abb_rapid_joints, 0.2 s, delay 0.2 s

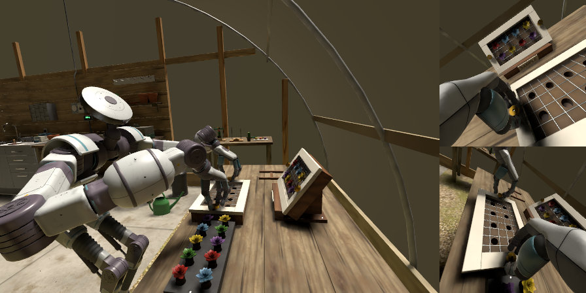R joints 112 56 -66 104 93 -69 -13, 751 -196 85, 0 -1 -100, 52 85 -1, 29, tips 22 34 153, 34 82 155, 9 83 154. L joints 107 44 -60 117 51 -94 62, 749 127 87, 0 -1 -100, -100 -1 0, 28, tips 21 -34 153, 34 -82 154, 9 -83 154. Torso joints 291. Base. Camera 950 -925 445, -22 96 -18, 98 21 -6
T_ROB_R: MoveAbsJ [111.7,55.8,-65.5,104.5,92.8,-68.5,-12.8], vmax, fine, tool0;
T_ROB_R: g_MoveTo 28.6;
T_ROB_R: Set_thumb [21.7,33.7,153.5];
T_ROB_R: Set_index [34.0,82.3,154.6];
T_ROB_R: Set_middle [9.0,83.1,154.4];
T_ROB_L: MoveAbsJ [106.6,44.1,-60.0,117.0,50.9,-94.1,61.8], vmax, fine, tool0;
T_ROB_L: g_MoveTo 28.2;
T_ROB_L: Set_thumb [21.3,-33.9,153.0];
T_ROB_L: Set_index [34.0,-82.0,154.2];
T_ROB_L: Set_middle [9.0,-83.0,154.3];
Set_torso [291.0];
Set_base [0.0,0.0,0.0];

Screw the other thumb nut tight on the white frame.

T_ROB_R: MoveAbsJ [110.6,49.7,-62.2,93.2,108.5,-81.8,-47.9], vmax, fine, tool0;
T_ROB_R: g_MoveTo 17.0;
T_ROB_R: Set_thumb [21.9,41.1,152.6];
T_ROB_R: Set_index [33.1,77.1,154.7];
T_ROB_R: Set_middle [8.9,79.0,154.4];
T_ROB_L: MoveAbsJ [108.7,36.7,-63.0,114.5,43.9,-115.1,89.3], vmax, fine, tool0;
T_ROB_L: g_MoveTo 20.7;
T_ROB_L: Set_thumb [21.3,-38.0,153.0];
T_ROB_L: Set_index [33.1,-79.8,154.2];
T_ROB_L: Set_middle [8.9,-79.5,154.4];
